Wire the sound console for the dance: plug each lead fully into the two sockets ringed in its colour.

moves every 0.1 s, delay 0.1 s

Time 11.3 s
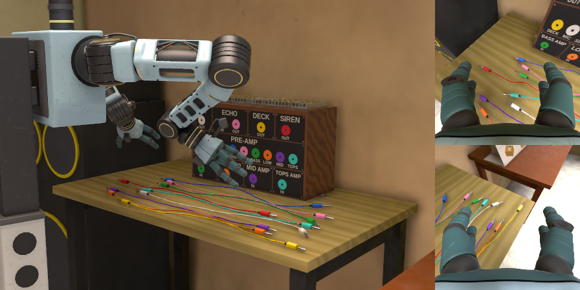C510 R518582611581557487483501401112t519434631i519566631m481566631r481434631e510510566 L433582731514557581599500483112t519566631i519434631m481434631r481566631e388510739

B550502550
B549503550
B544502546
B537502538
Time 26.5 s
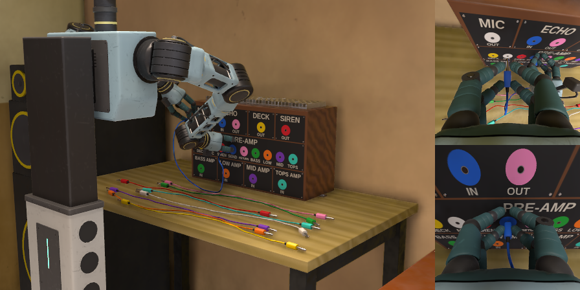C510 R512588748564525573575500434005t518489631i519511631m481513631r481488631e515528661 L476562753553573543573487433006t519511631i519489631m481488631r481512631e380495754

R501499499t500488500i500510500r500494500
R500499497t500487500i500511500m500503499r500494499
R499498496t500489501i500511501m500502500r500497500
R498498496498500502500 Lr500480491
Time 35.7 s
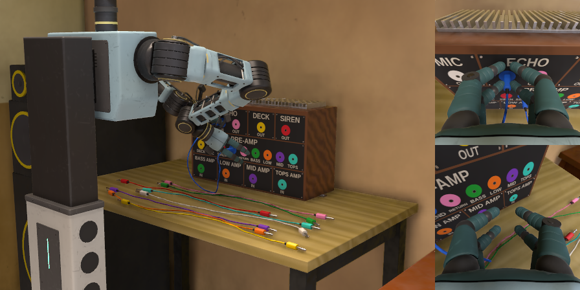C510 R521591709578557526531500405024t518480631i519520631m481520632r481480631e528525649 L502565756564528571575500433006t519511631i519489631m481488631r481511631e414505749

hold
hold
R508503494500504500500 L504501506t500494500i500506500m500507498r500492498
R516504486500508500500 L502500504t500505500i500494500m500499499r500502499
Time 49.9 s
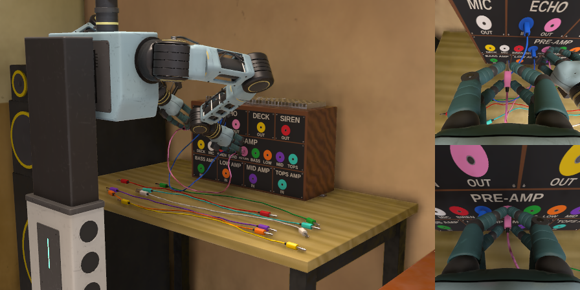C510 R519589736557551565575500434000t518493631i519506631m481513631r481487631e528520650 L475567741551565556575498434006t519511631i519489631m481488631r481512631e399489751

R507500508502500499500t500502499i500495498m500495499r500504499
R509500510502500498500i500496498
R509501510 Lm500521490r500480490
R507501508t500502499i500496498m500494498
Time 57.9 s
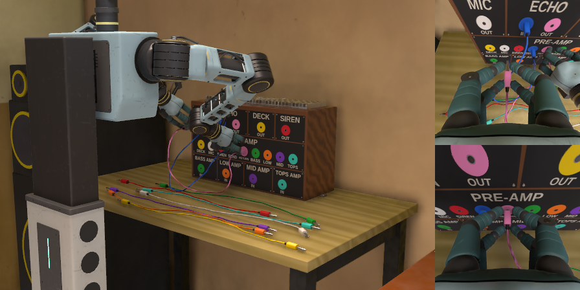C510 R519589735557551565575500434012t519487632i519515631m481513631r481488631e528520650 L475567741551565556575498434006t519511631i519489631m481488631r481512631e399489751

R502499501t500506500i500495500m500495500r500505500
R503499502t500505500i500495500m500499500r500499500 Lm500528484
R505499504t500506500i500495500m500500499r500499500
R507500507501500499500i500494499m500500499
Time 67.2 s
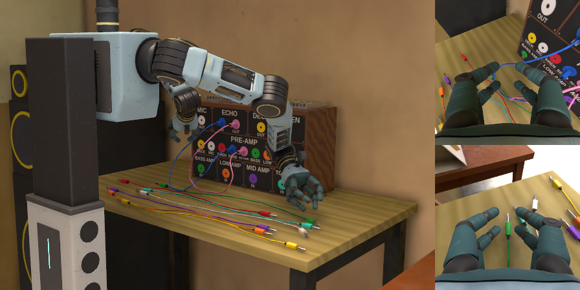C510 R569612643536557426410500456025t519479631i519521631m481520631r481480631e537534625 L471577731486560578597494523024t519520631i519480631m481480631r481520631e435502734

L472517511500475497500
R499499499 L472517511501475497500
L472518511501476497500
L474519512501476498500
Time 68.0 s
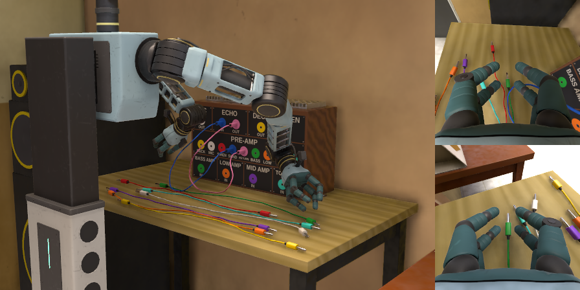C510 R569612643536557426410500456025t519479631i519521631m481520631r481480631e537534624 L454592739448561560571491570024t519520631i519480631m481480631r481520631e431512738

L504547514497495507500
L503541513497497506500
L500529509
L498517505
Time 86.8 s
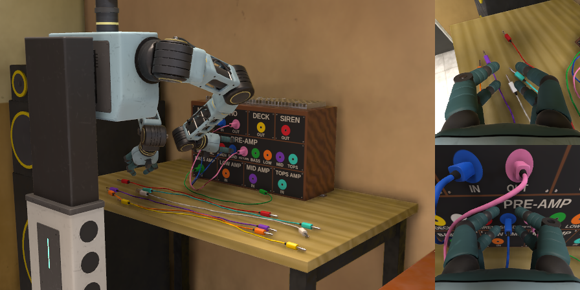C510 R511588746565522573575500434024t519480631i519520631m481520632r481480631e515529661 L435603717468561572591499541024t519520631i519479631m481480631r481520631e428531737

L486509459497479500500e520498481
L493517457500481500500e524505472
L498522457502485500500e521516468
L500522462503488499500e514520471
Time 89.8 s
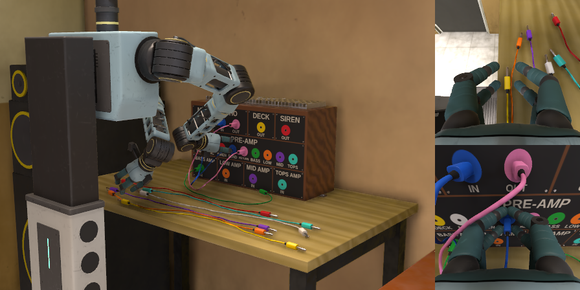C510 R511588746565522573575500434000t519493632i519507632m481514631r481486632e515529661 L428612691443563553568500573024t519520631i519479631m481480631r481520631e438537723

Rt500511494i500483491m500484493r500517493
Rt500521487i500468478m500469482r500532482
Rt500529478i500457462m500458468r500542468
Rt500529478i500456460m500458467r500543466
R500499500
R502499501
R504499504t500528480
R507500506
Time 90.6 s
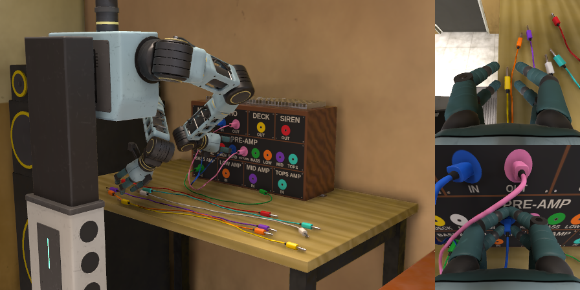C510 R511588746565523573575500434000t519497630i519506632m481511630r481488631e515529661 L428612691443563553568500573024t519520631i519479631m481480631r481520631e438537723

R509500508
R510500509
R509500509
R509500508r500542467
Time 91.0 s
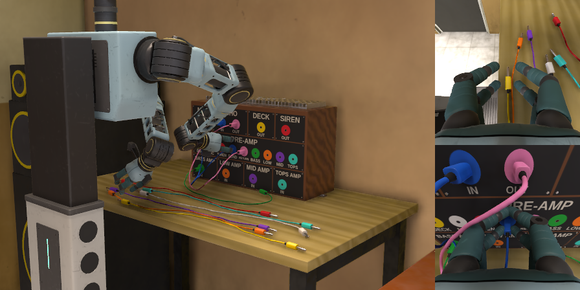C510 R512588747564523573575500434000t519497630i519506632m481511630r481489631e515529661 L428611691443563553568500573024t519520631i519479631m481480631r481520631e438536723

hold
hold
R507500506t500526481i500458463m500460470r500541469
R505500504t500515490i500471478m500471482r500529482
R503500501t500495498i500497494m500494496r500506496
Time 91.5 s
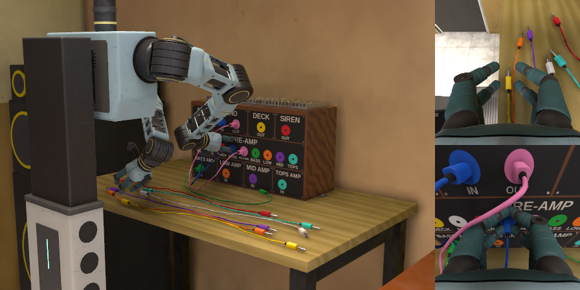C510 R512588747564524573575500434000t519497630i519506632m481511630r481489631e515529661 L428611691443563553568499573024t519520631i519479631m481480631r481520631e438536723

R501500499t500484501i500513499m500508501r500492500
R500500498t500485501i500515500m500509501r500491500
R498500496500500499500t500489502m500510502r500491501
R494497493499500501500i500507501m500505501r500495501 L498499498500500500500
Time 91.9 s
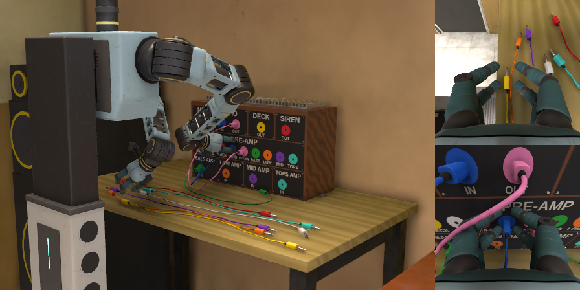C510 R513589747565523573575500434017t519482631i519516631m481518631r481482630e515529661 L429612692443563553568500573024t519520631i519479631m481480631r481520631e438536723

R491494489497500503500m500501500r500499500
R490491483494499506500r500501500
R491489475491498508500
R500489466491497507500
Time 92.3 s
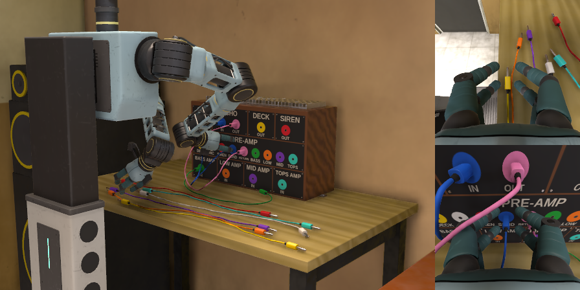C510 R510587743563529572575500434023t519480631i519520631m481520631r481479631e517527659 L428612691443563553568500573024t519520631i519479631m481480631r481520631e438537723

R513492458494495504500
R526499455497492502500 L500500499
R535506454499490501500
R542516458499487501500
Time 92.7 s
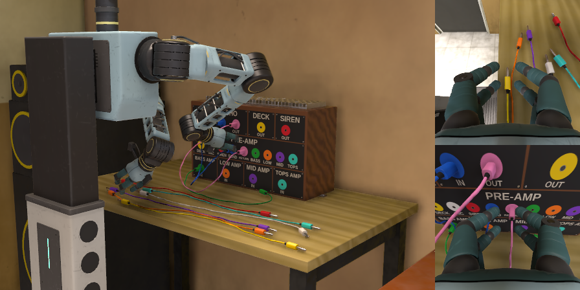C510 R513585731557537573579500438023t519480631i519520631m481520631r481480631e528520650 L428612691443563553568500573024t519520631i519479631m481480631r481520631e438537723

R546524462500485500500e530504437
R547532468500484500500e524519431
R546537472500484500500e516528432
R543541479500486500500e506532443
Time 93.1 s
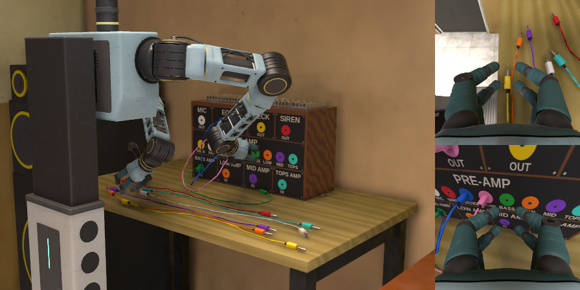C510 R529594718542537583589501454024t519480631i519520631m481520631r481480631e538520631 L428612691443563553568500573024t519520631i519479631m481480631r481520631e438537723

R540543485500487499500e499532461
R534543490499489499500e495528479
R529539493499491499500
R519530496499494500500
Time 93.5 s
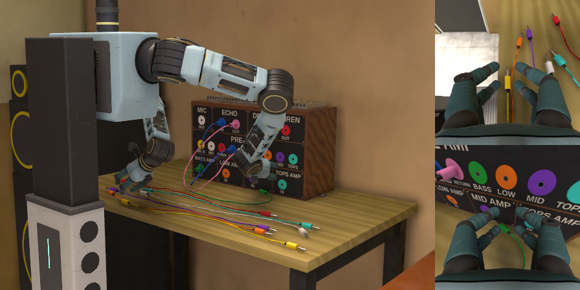C510 R543608713530537588595500468024t519480631i519520631m481520631r481480631e539530616 L428612691443563553568500573024t519520631i519479631m481480631r481520631e438537723

R510520498
R503510499
hold
hold
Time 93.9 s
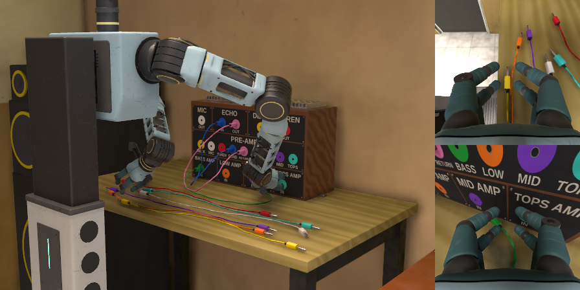C510 R547615713526538589596500472024t519480631i519520631m481520631r481480631e538535616 L428612691443563553568500573024t519520631i519479631m481480631r481520631e438537723

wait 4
R498499501
hold
hold
hold
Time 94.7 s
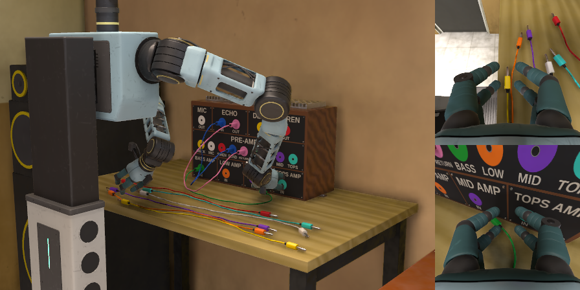C510 R547615713526538589596500471024t519480631i519520631m481520631r481480631e538535616 L428612691443563553568500573024t519520631i519479631m481480631r481520631e438537723

R499502500
R499505500
R499509500
R498512500t500505500i500495500m500495500r500504500
R499511500
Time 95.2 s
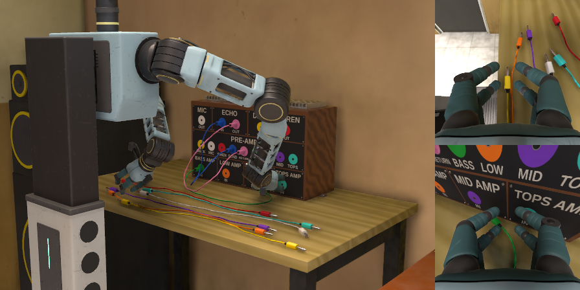C510 R547616713526538589596500471024t519480631i519520631m481520631r481480631e537536617 L428612691443563553568500573024t519520631i519479631m481480631r481520631e438537723

R499509500t500505500i500495500m500495500r500504500
R499505500t500505500i500495500m500495500r500504500
Rt500505500i500495500m500495500r500504500
Rt500505500i500495500m500495500r500504500
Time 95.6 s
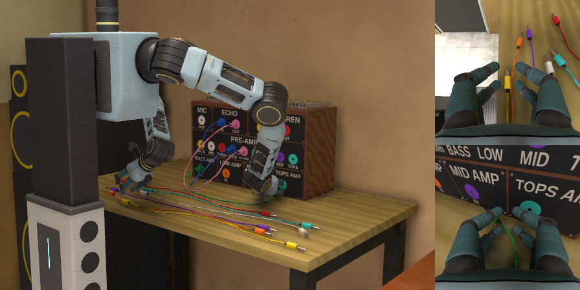C510 R547620713526538589596500472014t519485631i519515631m481515631r481484631e536538618 L428612691443563553568500573024t519520631i519479631m481480631r481520631e438537723

Rt500505500i500495500m500495500r500504500
Rt500505500i500495500m500495500r500504500
Rt500505500i500495500m500495500r500504500
R496499498500501500500t500505500i500495500m500495500r500505500
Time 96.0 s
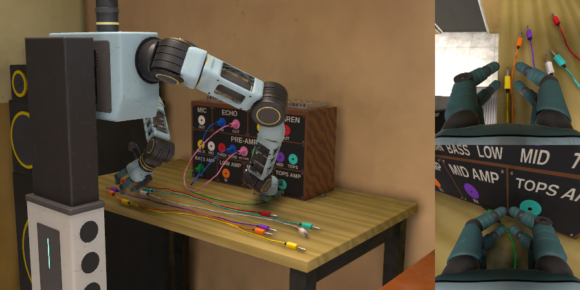C510 R547620713526538589596500471000t519492631i519509631m481509631r481488631e536539618 L428612691443563553568500573024t519520631i519479631m481480631r481520631e438537723

R493498495499504500500t500506500i500494500m500495500r500505500
R487498489498509501500i500493499m500494499r500506499
R482498484497513501500t500505499i500492499m500493499r500507499
R478499481496516502500r500508499
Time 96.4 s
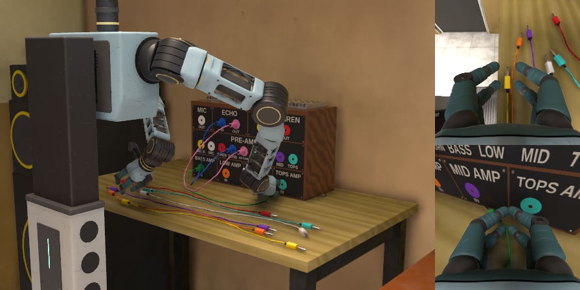C510 R545620711530538587595500467000t519495633i519508633m481507632r481490632e536538617 L428612691443563553568500573024t519520631i519479631m481480631r481520631e438537723

R476499479495518502500t500505498i500493497m500496498r500504498
R476500478495518502500t500513494i500481491m500484492r500517492
R478500479495517502500t500518491i500474485m500477487r500524487
R483499483496514502500t500510494i500483490m500486492r500516492
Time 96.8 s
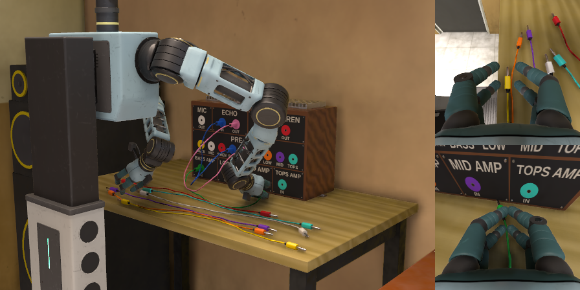C510 R539620705543543579588501452000t519495633i519507634m481506633r481490633e536539616 L428612691443563553568500573024t519520631i519479631m481480631r481520631e438537723

R487499489498510501500t500495498i500500496m500502497r500501497
R493499494t500485499i500512498m500513499r500490499
R496499497t500485499i500513498m500515499r500488499
Ri500512500m500514500r500488500
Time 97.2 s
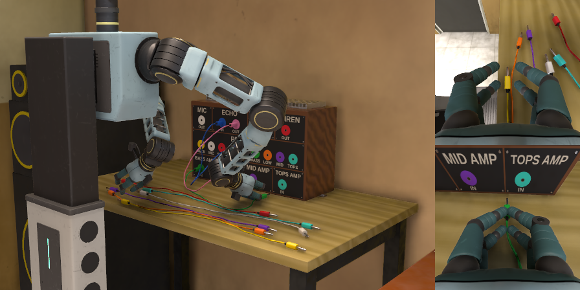C510 R534620699554547570579500438001t519491631i519508631m481509631r481490631e535541616 L428612691443563553568500573024t519520631i519479631m481480631r481520631e438537723

R499497501499500500500i500506500m500506500r500494500
R502493506498498501500r500498500
R505487511496495503500
R509480517494493504500e511475502
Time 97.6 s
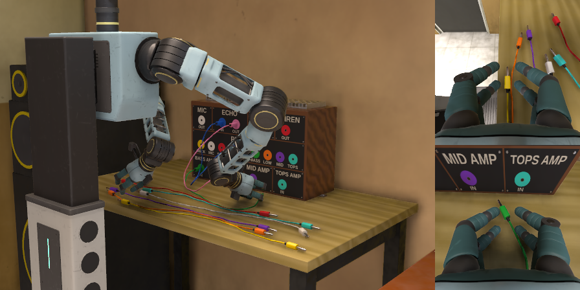C510 R534619700554548569579500439023t519480631i519519631m481521631r481479631e535541616 L428612691443563553568500573024t519520631i519479631m481480631r481520631e438537723

R512477520493491505500
R510480518494492505500
R507487513496494503500
R503493507
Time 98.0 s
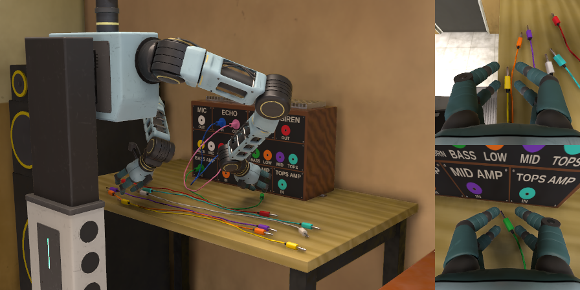C510 R537613706545555570584500446023t519480631i519520631m481521631r481479631e539532616 L428612691443563553568500573024t519520631i519479631m481480631r481520631e438537723

hold
hold
hold
hold
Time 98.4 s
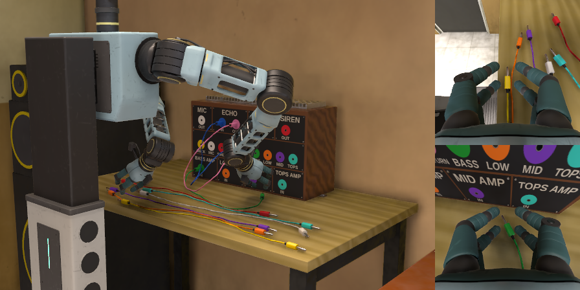C510 R538612708543557570586500448023t519480631i519520631m481521631r481479631e539530616 L428612691443563553568500573024t519520631i519479631m481480631r481520631e438537723

R499500500500497500500
R500501499500492500500
R501502499500486500500
R502503498500481500500
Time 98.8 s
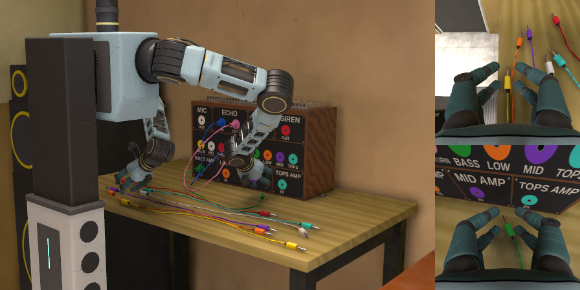C510 R538612708540557572587500451023t519480631i519520631m481521631r481479631e539530616 L428612691443563553568500573024t519520631i519479631m481480631r481520631e438537723

R502503498499477500500
R502504498499476500500
R502507498500478500500
R502511497500482500500
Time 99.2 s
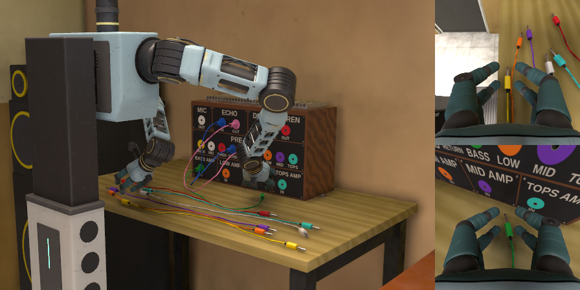C510 R539613707525557578595500470024t519480631i519520631m481521631r481479631e540528611 L428612691443563553568500573024t519520631i519479631m481480631r481520631e438537723

R501516497500488500500
R501517498
R499514499
R499509500500499500500t500505500i500495500m500495500r500505500
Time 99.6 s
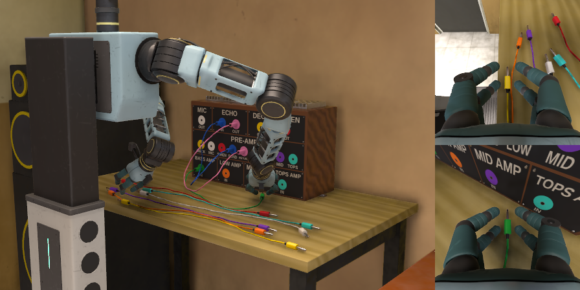C510 R540618707508557581599500490024t519480631i519520631m481521631r481479631e539533607 L428612691443563553568500573024t519520631i519479631m481480631r481520631e438537723

hold
R499502500i500495500r500505500
Rt500505500i500495500m500495500r500505500
Ri500495500m500495500r500505500
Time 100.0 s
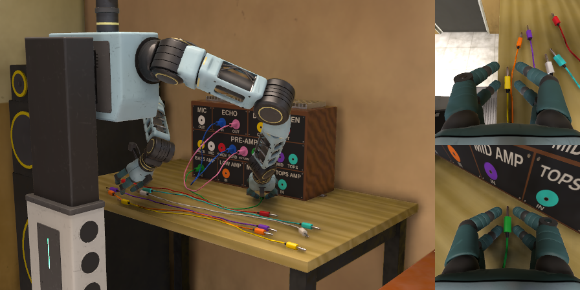C510 R540621707507557582600500491015t519484631i519516631m481516631r481484631e538536607 L428612691443563553568500573024t519520631i519479631m481480631r481520631e438537723

R498499500t500505500i500495500r500505500
R498497499t500505500i500495500m500499500r500502500
R497492496t500505500i500495500r500500499
R496485493500501500500t500499500i500501500m500496499r500502499
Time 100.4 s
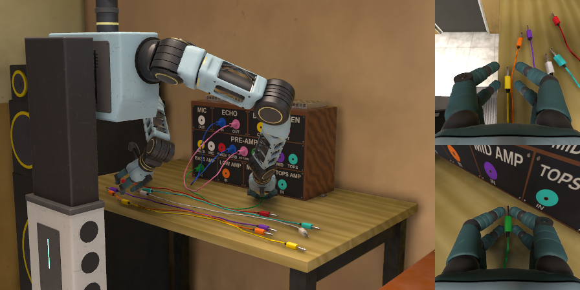C510 R540621707507557582600500491004t519490631i519510631m481515632r481487632e538536607 L428612691443563553568500573024t519520631i519479631m481480631r481520631e438537723

R490474490500505500500m500495499
R482465488500510500500m500495499r500503500
R472458490500516500500m500495499r500504500
R465455495500521500500m500495499
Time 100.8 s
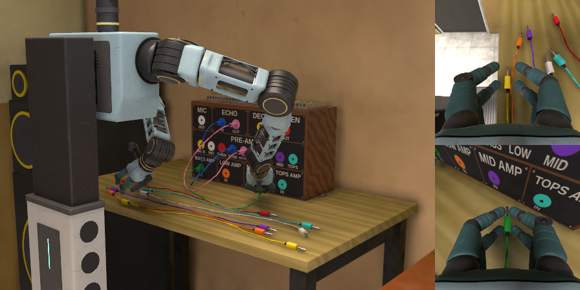C510 R537613704511557581599500486005t519489631i519510631m481514632r481486631e540529605 L429612691443563553568500573024t519520631i519479631m481480631r481520631e438537723

R462455508499524500500m500495499r500505499
R463457522499525500500m500494498r500506498
R468461534499524500500
R475466539499524500500r500506498
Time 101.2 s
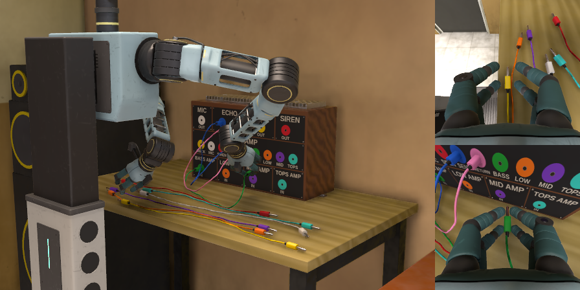C510 R528600704529557577593501464006t519489631i519511631m481513632r481486632e542522611 L428612691443563553568500573024t519520631i519479631m481480631r481520631e438537723

R489475539499522500500m500493498r500507498
R502484534500519500500r500507497
R508492525500513499500
R509496516m500493497r500508497
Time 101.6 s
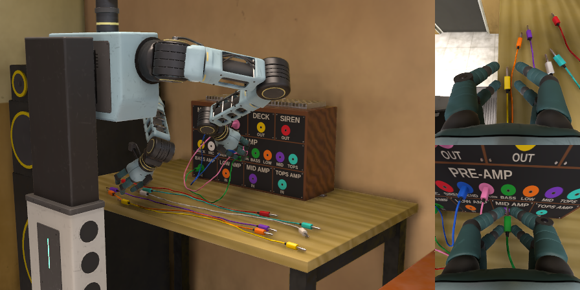C510 R522589718550558564579500439006t519489631i519511631m481513632r481487632e538523630 L428612691443563553568500573024t519520631i519479631m481480631r481520631e438537723

Rm500492497r500508497
hold
Rm500492497
Rm500491496r500509496
